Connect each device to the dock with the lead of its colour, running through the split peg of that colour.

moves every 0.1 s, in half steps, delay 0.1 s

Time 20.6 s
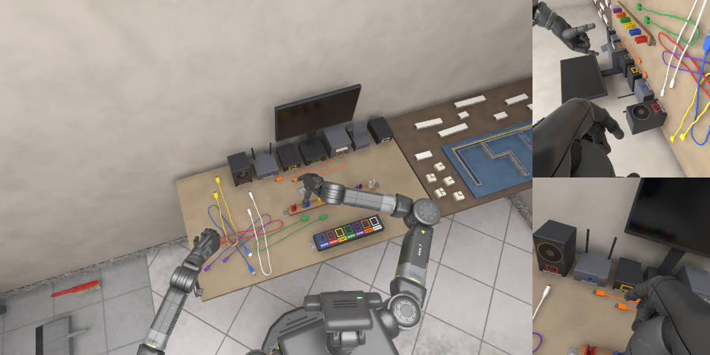C561 R526811406466594496488500599072t515488623i515606624m506543575r490540566l479539560e621774362 L435805359464553576410500457029t515483624i515423625m506456575r490460566l479461560e404780239

B514442530
B513446527
B511451525
B509458522
B508463519
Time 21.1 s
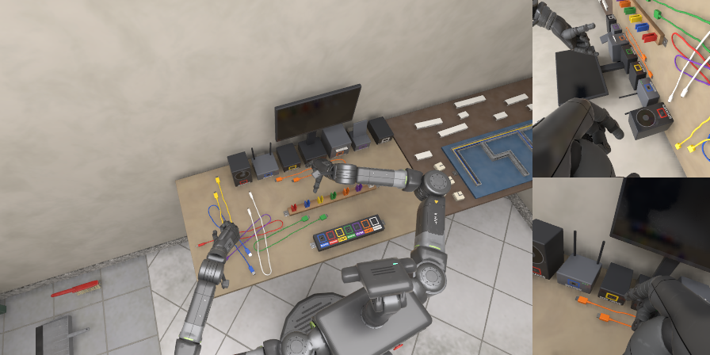C561 R536811421467594492477500597072t515488623i515606624m506543575r490540566l479539560e635774388 L451805365456553572415500448029t515483624i515423625m506456575r490460566l479461560e433780242

B507470515
B505477511
B503485508
B502492505
hold
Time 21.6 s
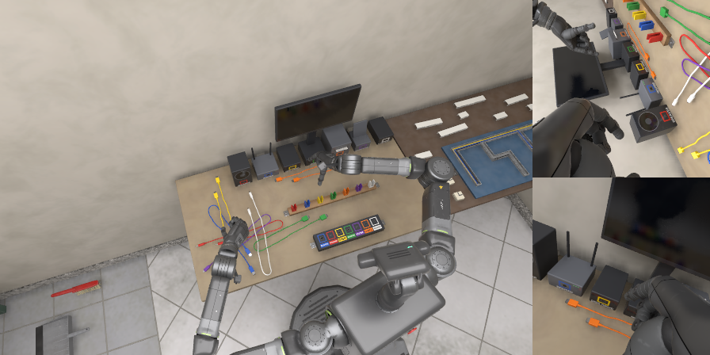C561 R540811428467594491473500596072t515488623i515606624m506543575r490540566l479539560e641774401 L457805368452553570417500444029t515483624i515423625m506456575r490460566l479461560e447780245

hold
hold
hold
hold
R498520511t500503501i500498501
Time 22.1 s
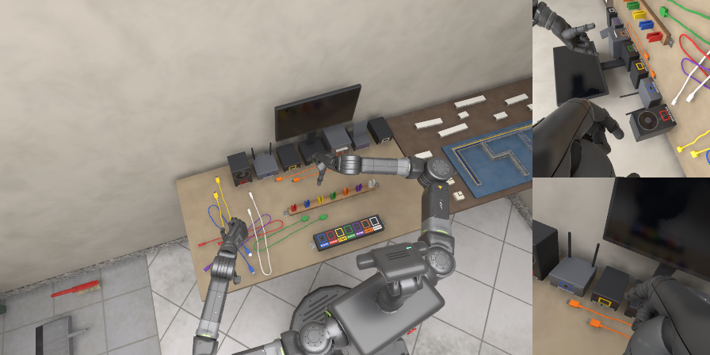C561 R539811428467594491473500596072t515488623i515606624m506543575r490540566l479539560e641774402 L456805367452553570418500443029t515483624i515423625m506456575r490460566l479461560e448780245

R492542520t500508501i500492501
R484566530t500511501i500488501
R480582537t500512500i500489500
R479594544t500510497i500493498e472540502
R477594544500500502500t500510491i500492490e467540501
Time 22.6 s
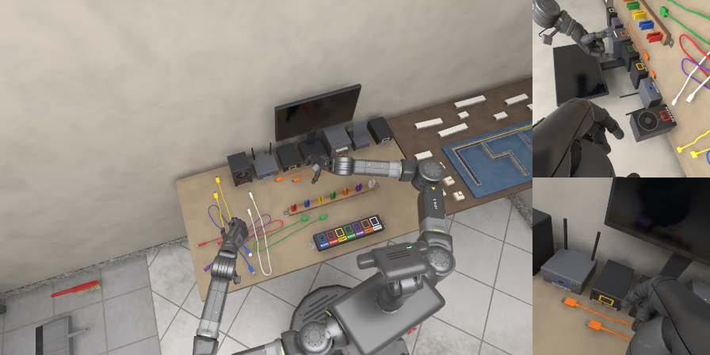C561 R535827435468594490472500596051t515501624i516591626m506543575r490540566l479539560e637781403 L456805367452553570418500443029t515483624i515423625m506456575r490460566l479461560e448780245

R479590544t500513483i500488483e465542499
R480586539i501489484e465542498
R485568532t501511490i501490491e469532497
R489550523t501511497i501490498
R497524513t500503499i500498499m500500499l500500499
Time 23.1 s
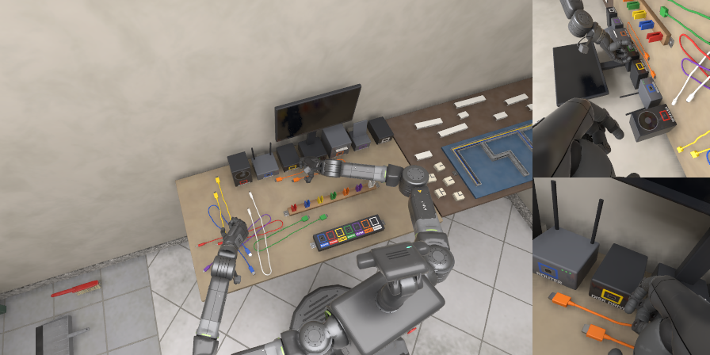C561 R530849446467594490472500596026t516518607i516574608m506543575r490540566l479539560e628791403 L456805367452553570418500443029t515483624i515423625m506456575r490460566l479461560e448780245

R501508504t501511497i502490496m500500497r500501498l500500498
Rt501500500i500497500m501500500r500501500l500501500
Rt501500500m500500501l500500501
Rt500499501r500500501l500500501
R498504498t500507498i501492497m500500499r500500499l500500499
